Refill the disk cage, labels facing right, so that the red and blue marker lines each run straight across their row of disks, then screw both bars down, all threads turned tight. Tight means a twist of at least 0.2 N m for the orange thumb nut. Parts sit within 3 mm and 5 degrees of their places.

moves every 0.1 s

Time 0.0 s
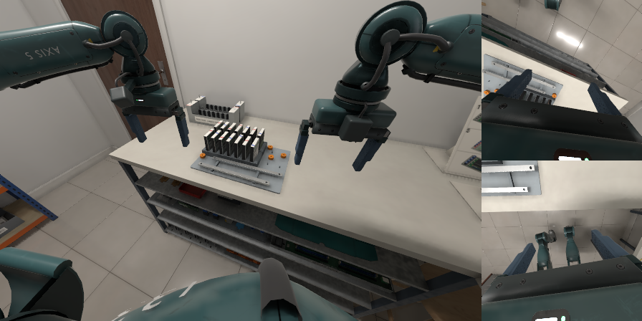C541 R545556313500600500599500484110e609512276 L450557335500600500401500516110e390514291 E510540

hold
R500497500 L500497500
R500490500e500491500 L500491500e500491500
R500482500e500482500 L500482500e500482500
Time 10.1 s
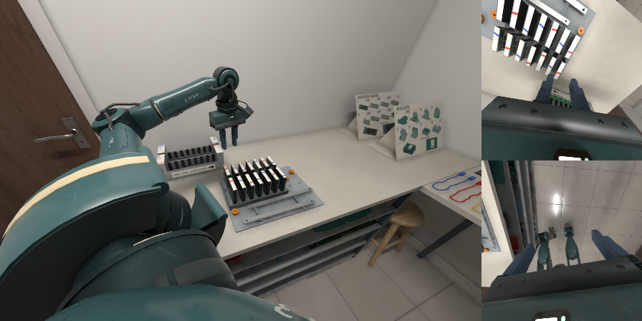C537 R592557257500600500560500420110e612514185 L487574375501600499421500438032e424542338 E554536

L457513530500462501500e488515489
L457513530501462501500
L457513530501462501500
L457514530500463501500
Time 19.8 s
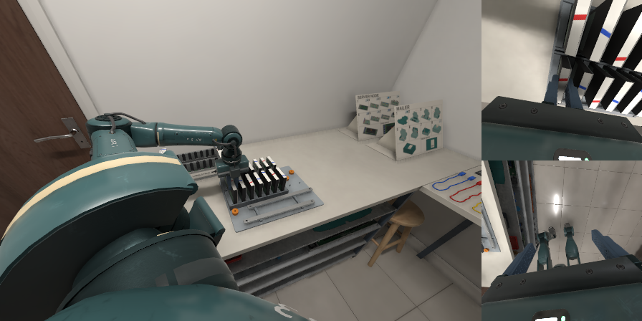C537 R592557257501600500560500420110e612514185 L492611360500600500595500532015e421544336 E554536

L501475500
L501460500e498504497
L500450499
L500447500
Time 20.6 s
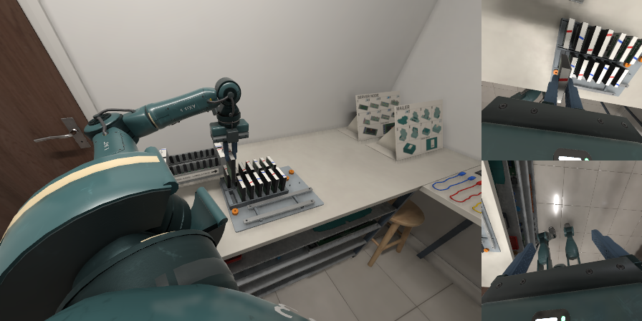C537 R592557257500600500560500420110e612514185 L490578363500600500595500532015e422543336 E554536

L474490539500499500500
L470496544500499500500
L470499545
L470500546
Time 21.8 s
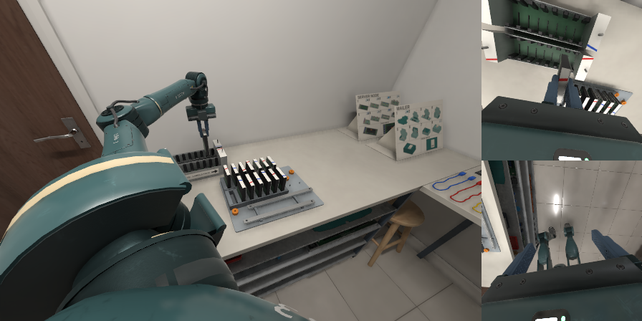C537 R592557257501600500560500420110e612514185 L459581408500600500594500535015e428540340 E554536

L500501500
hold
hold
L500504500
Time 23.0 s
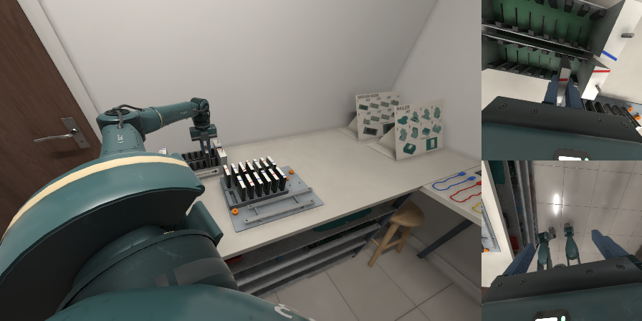C537 R592557257501600500560500420110e612514185 L459605408500600500594500535015e426541340 E554536

L500523500
L500518500
L500512500
L500506500
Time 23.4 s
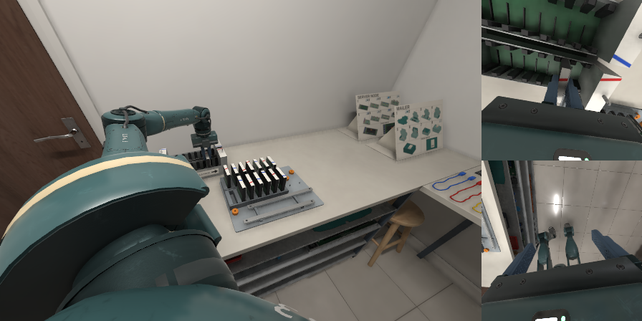C537 R592557257501600500560500420110e612514185 L459612408500600500594500535015e428542340 E554536

L500501500501500500500
hold
L500501500
L500501500500500500510
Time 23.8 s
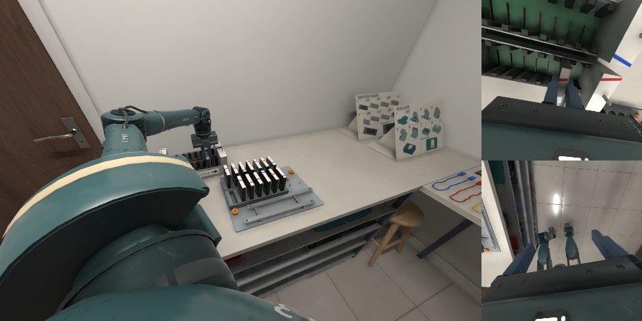C537 R592557257501600500560500420110e612514185 L459612408500600500594500535015e427542340 E554536

L500501500500500500509
hold
hold
L500499500
L500492500
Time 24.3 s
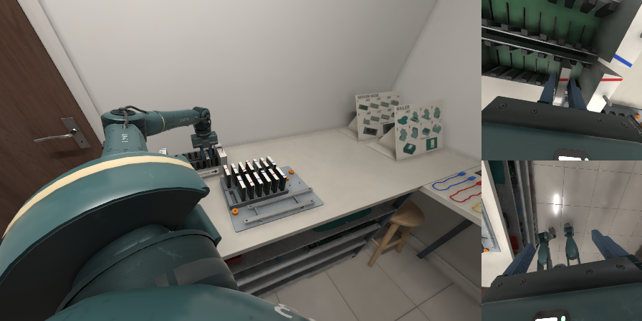C537 R592557257501600500560500420110e612514185 L459612408500600500594500535024e428542340 E554536

L500483500
L502473498
L506467494
L517472483
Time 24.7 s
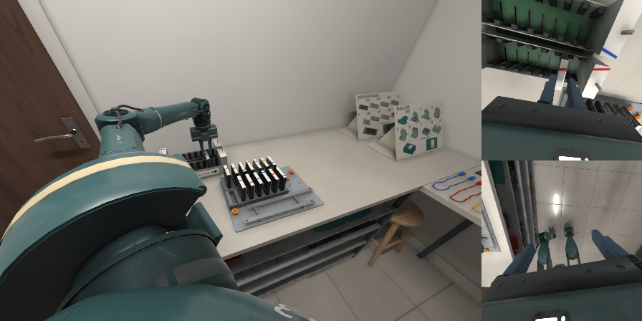C537 R592557257501600500560500420110e612514185 L460601407500600501594500535024e426541339 E554536

L527483471500501500500
L533495464
L536503462499501500500
L536510463
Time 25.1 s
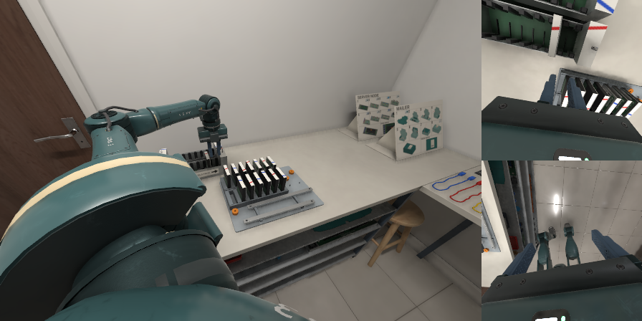C537 R592557257501600500560500420110e612514185 L474598392500600501594500533024e422541337 E554536

L533514465499501500500
L524513473
L515510483
L507506493
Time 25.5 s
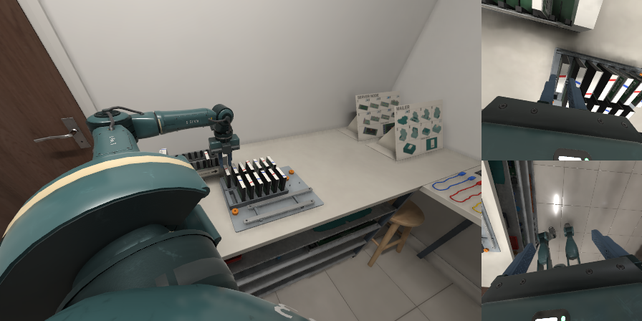C537 R592557257501600500560500420110e612514185 L484602381500600500595500533024e423541337 E554536

L503502498
hold
hold
L499504500
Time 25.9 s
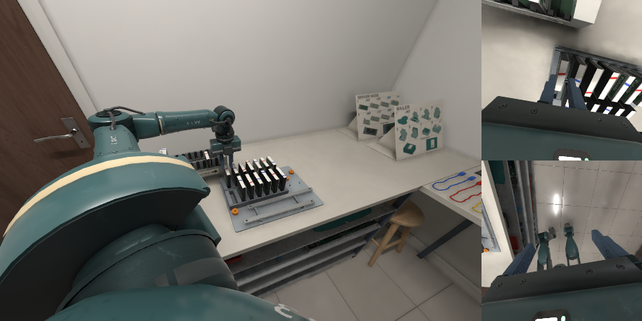C537 R592557257501600500560500420110e612514185 L485603380500600500595500533024e423541337 E554536

L499509500500501500500
L499514500
L500517500
L500516500
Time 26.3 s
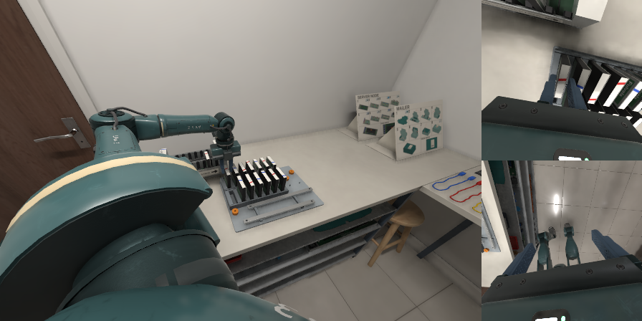C537 R592557257501600500560500420110e612514185 L485610380500600500595500532024e424541338 E554536

L500512500
hold
hold
L500500500
L500500500500500500477
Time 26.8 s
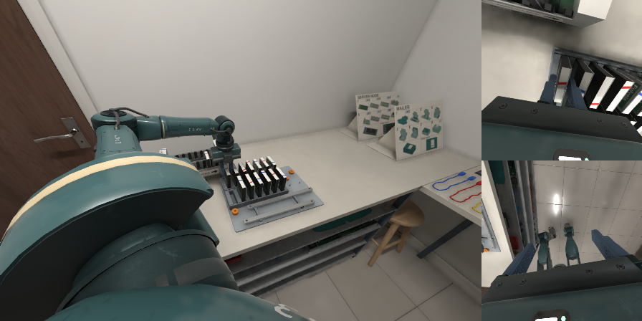C537 R592557257501600500560500420110e612514185 L485612380500600500595500532024e424541338 E554536

hold
hold
hold
L500496500
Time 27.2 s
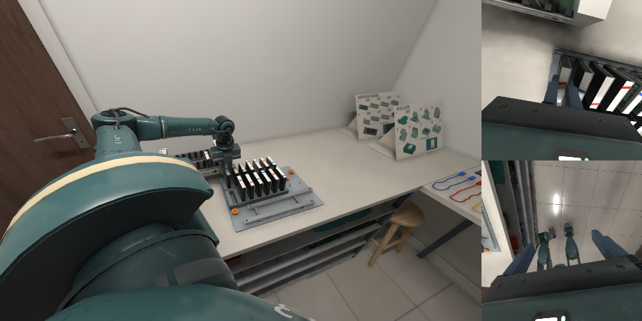C537 R592557257501600500560500420110e612514185 L485612380500600500595500532015e424541338 E554536

L500489500
L500477500
L500463500
L498453502
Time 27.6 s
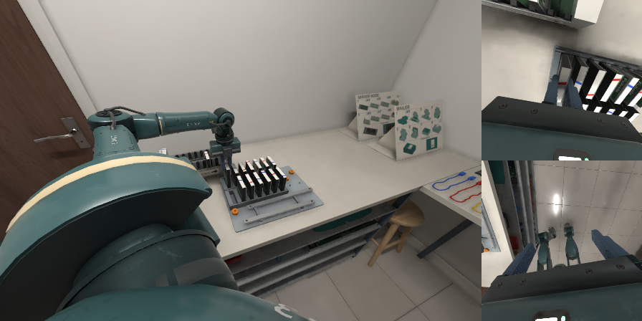C537 R592557257501600500560500420110e612514185 L485602380500600500595500532015e423541337 E554536

L494449505
L488452510
L480458515
L471470521500499500500
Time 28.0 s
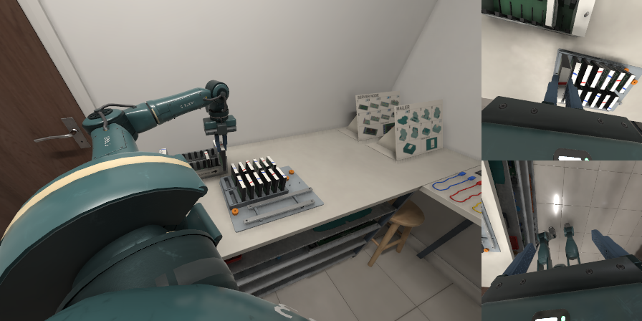C537 R592557257501600500560500420110e612514185 L479582384500600500595500532015e422540337 E554536

L463484527
L459494531500499500500
L458499532500499500500
L461503529
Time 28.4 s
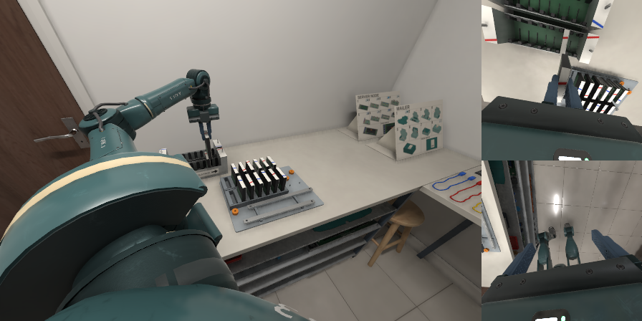C537 R592557257501600500560500420110e612514185 L462578397501600499594500533015e421540336 E554536

L466508525501499501500
L476513518
L488516510
L497512503
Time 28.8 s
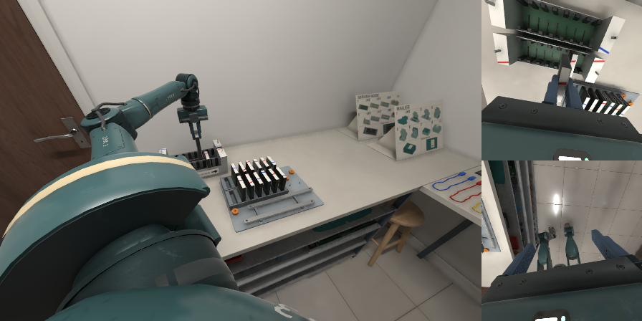C537 R592557257501600500560500420110e612514185 L452583405500600500594500534015e422540336 E554536

L500505500
L500501500
hold
hold
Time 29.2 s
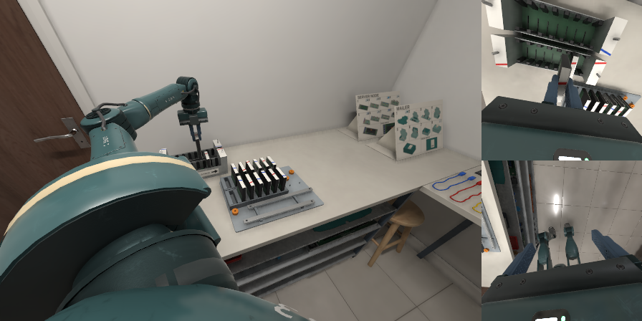C537 R592557257501600500560500420110e612514185 L451584405500600500594500534015e422540336 E554536

L501506499
L501513499
L500525500500499499500
L500533500
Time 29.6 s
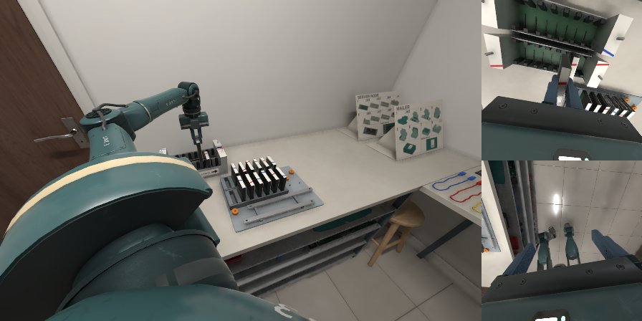C537 R592557257501600500560500420110e612514185 L452591405500600500594500534015e421540336 E554536

L500534499
L500530500
L500528500
L501527500
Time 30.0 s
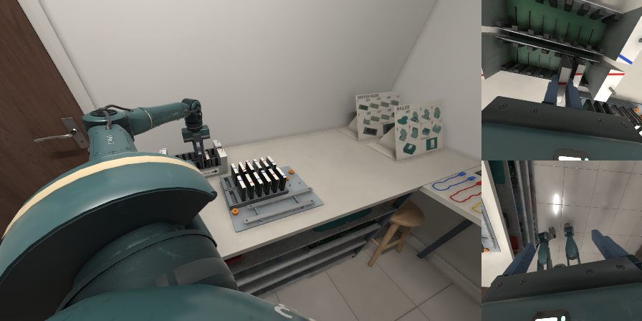C537 R592557257501600500560500420110e612514185 L452605405501600500594499535015e422540336 E554536

L500522500
L500516500
L501508500
hold
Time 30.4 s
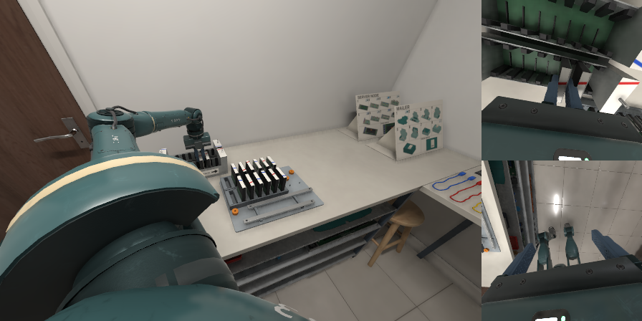C537 R592557257501600500560500420110e612514185 L452612405500600500594500535015e423541337 E554536

L500501500
hold
L500501500500500500510
L500501500500500500509
hold
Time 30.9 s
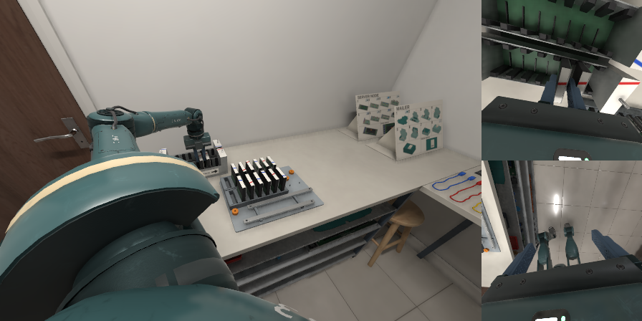C537 R592557257501600500560500420110e612514185 L452612405500600500594500535024e423541337 E554536

hold
L500499500
L500493500
L500484500
L502474498
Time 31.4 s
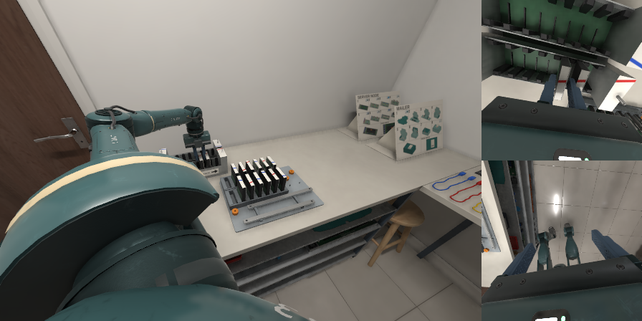C537 R592557257501600500560500420110e612514185 L452609405500600500594500535024e422540336 E554536

L506468495
L517472488
L528481480499501500500
L536491474
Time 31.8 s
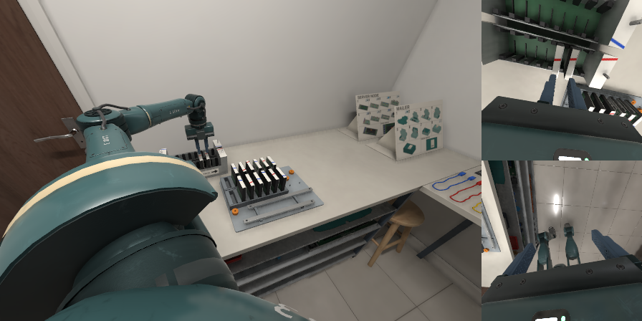C537 R592557257501600500560500420110e612514185 L459598400500600500594500534024e420540335 E554536

L541497471
L543500470
L543501470500501500500
L542502471
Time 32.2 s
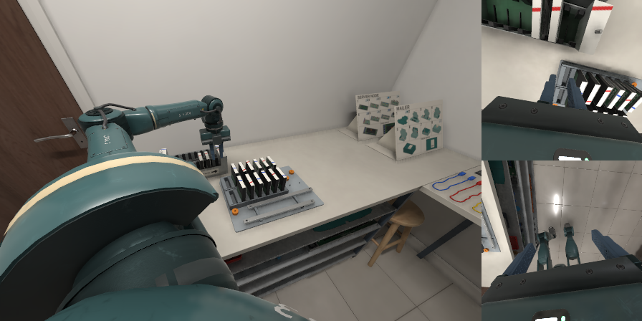C537 R592557257501600500560500420110e612514185 L477597387500600500594500533024e421539336 E554536

L543503470
L543505470
L542507471
L540510472500501500500
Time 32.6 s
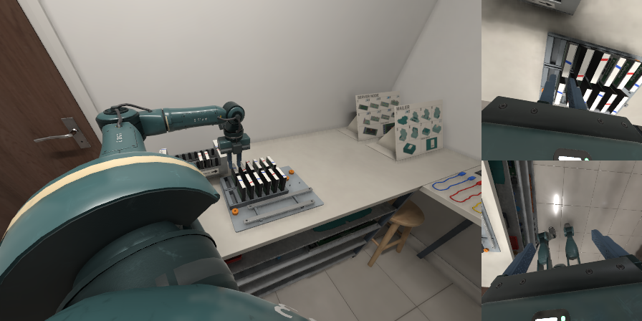C537 R592557257501600500560500420110e612514185 L496599374500600500594500533024e428541341 E554536

L536511474
L527509480
Re500500499 L518506488e512499506
L508503495
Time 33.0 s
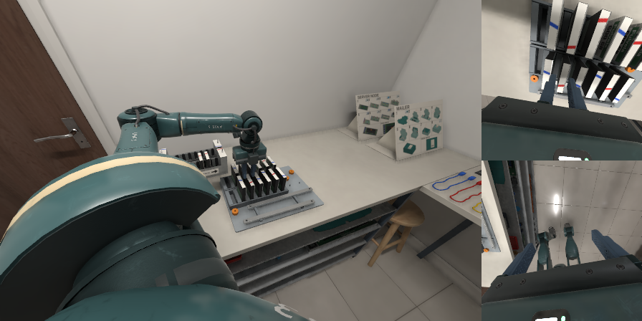C537 R592557257501600500560500420110e612514185 L508603365500600500595500532024e435542345 E554536

hold
hold
L500500500
L500501500
L500504500
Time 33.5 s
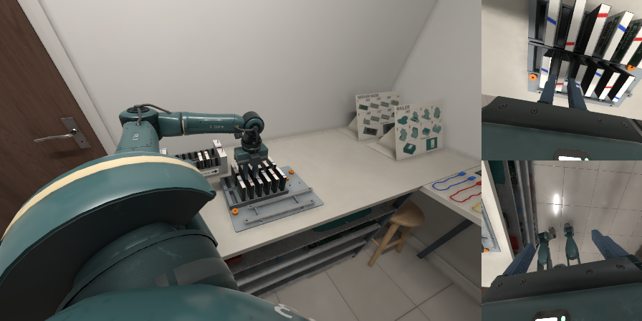C537 R592557257501600500560500420110e612514185 L509603365500600500595500532024e436542345 E554536

L500509500
L500514500
L500518501
L500516500
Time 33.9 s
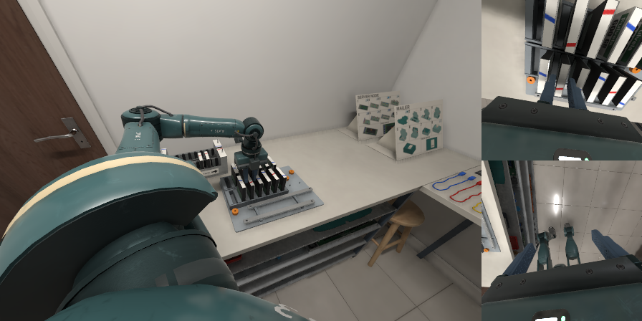C537 R592557257501600500560500420110e612514185 L509609365500600500595500532024e436542346 E554536

L500512500
hold
hold
L500500500
L500500500500500500477
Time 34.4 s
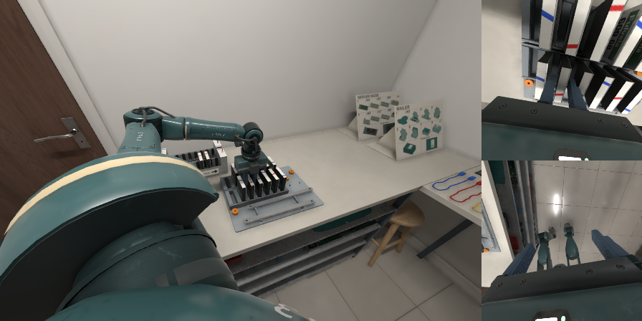C537 R592557257501600500560500420110e612514185 L509612365500600500595500532024e437543346 E554536

hold
hold
hold
hold
hold
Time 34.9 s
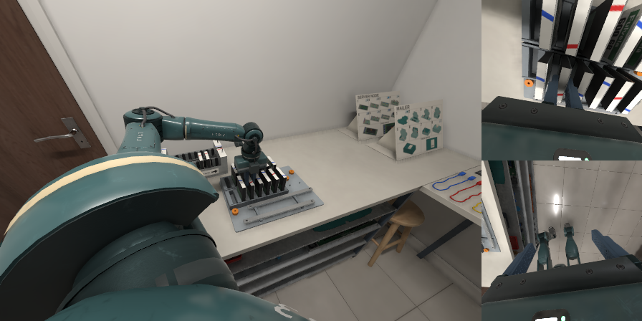C537 R592557257501600500560500420110e612514185 L509612365500600500595500532015e437543346 E554536

L500496500
L500488500
L501474500
L500459500
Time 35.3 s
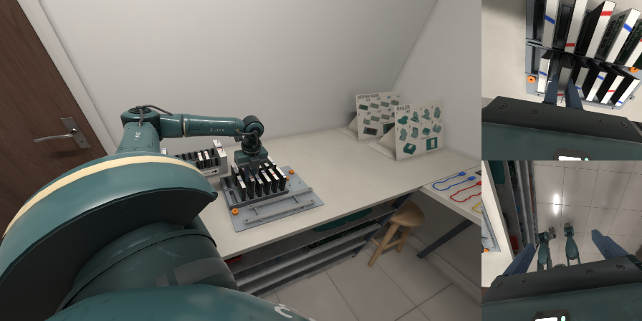C537 R592557257501600500560500420110e612514185 L509604365500600500595500532015e436542345 E554536

L500451500
L500448500
L496453501
L489463504
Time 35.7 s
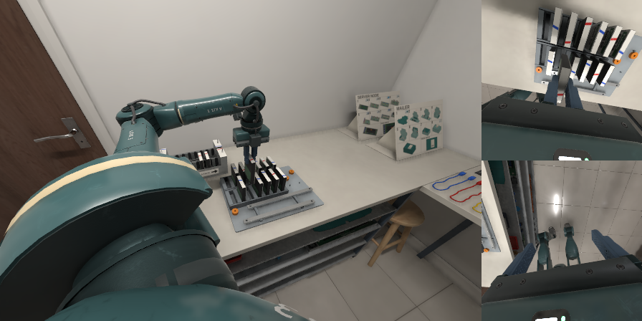C537 R592557257501600500560500420110e612514185 L508585365500600500595500532015e436540345 E554536

L477475509
L462485516
L453493519
L449498520500499499500
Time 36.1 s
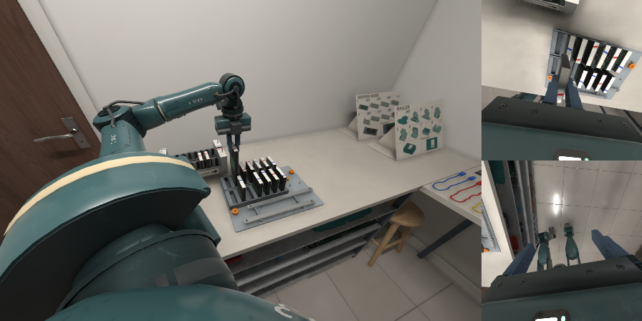C537 R592557257500600500560500420110e612514185 L493578371500600500595500532015e426539340 E554536

L449500520
Re500500501 L449500521e477505481
L449500521500500501500
L450500520
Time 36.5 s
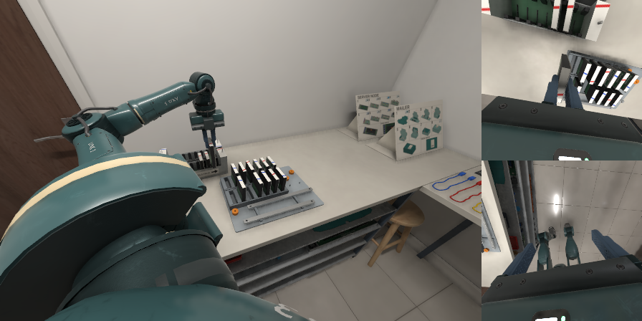C537 R592557257501600500560500420110e612514185 L468578381501600500594500533015e416541331 E554536

L449500520
L449500520500499500500
L450500520e494503492
L450499521
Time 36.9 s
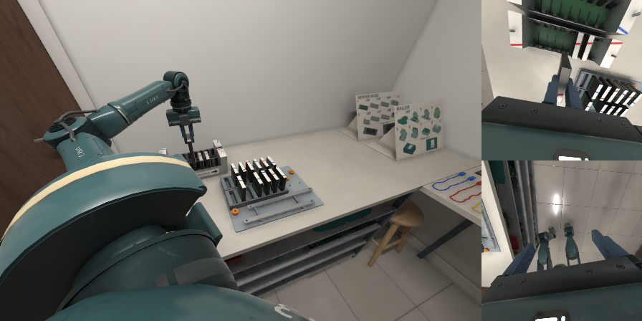C537 R592557257501600500560500420110e612514185 L449578389501600499594499534015e411542326 E554536

L453502519
L457507517501499501500
L468512512
L484516507
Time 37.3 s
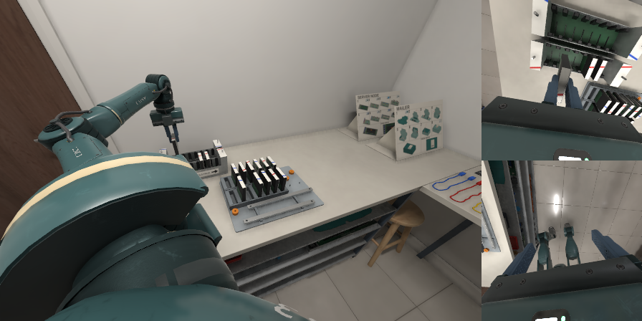C537 R592557257501600500560500420110e612514185 L430582396500600500594500535015e410541325 E554536

L496513503
hold
L500500500
hold
hold
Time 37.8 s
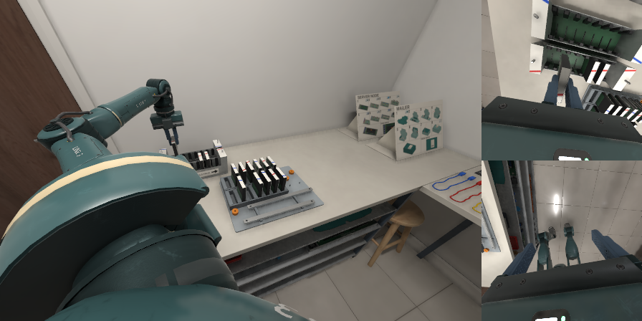C537 R592557257501600500560500420110e612514185 L429585397500600500594500535015e410541324 E554536

L501506499
L501514499
L500524499e499504498
L500532500e499505498
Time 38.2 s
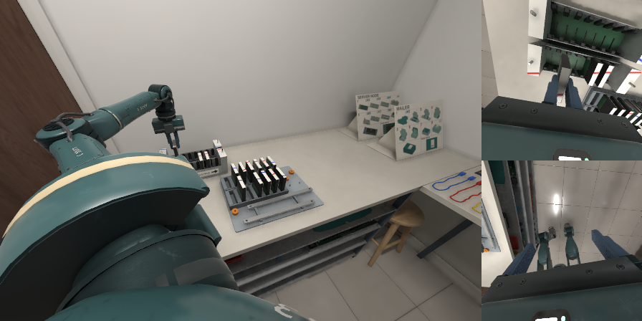C537 R592557257501600500560500420110e612514185 L429591396500600500594500535015e409542324 E554536

L500534500e499503498
L500530500e500503499
L500527499e501501502
L500526500e502500503
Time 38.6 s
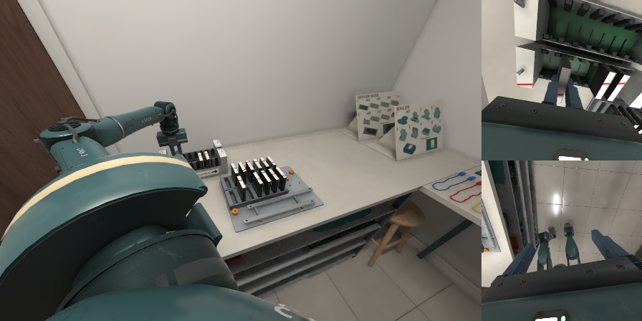C537 R592557257501600500560500420110e612514185 L429605397500600500594500535015e410543324 E554536

L500522500e502501502
L500516500
L500507500
hold
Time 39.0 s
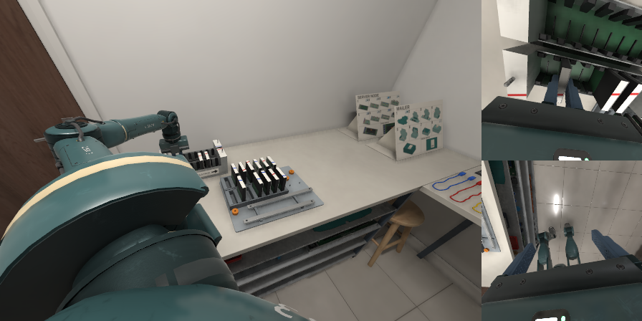C537 R592557257501600500560500420110e612514185 L429612397500600500594500535015e410543325 E554536

L500501499
hold
L500501499500500500510
L500501500500500500509
